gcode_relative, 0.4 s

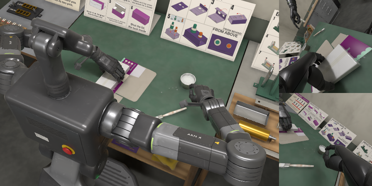R 368 -343 948, 17 19 -97, 91 34 23, 0, tips 32 78 95, 29 110 121, 5 40 64, -10 38 59, -22 37 54. L 426 84 828, 26 -3 -96, 11 99 0, 79, tips 16 -1 125, 21 -95 126, 4 -96 125, -12 -95 122, -28 -91 109. Base. Camera -380 -425 1976, 54 24 -81, 42 -91 1

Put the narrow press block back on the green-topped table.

T2 G91 G1 X0.8 Y-0.6 Z13.1 A0.0 B0.0 C0.0 S64.1
